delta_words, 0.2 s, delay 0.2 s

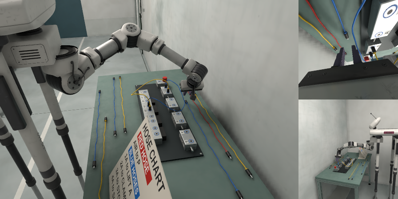R 201 575 939, -7 82 57, -99 1 -13, 22. Base. Camera 648, -1 55 84, 100 2 0

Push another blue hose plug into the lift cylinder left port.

R left 1 down 14 tipaway 0 B500500500
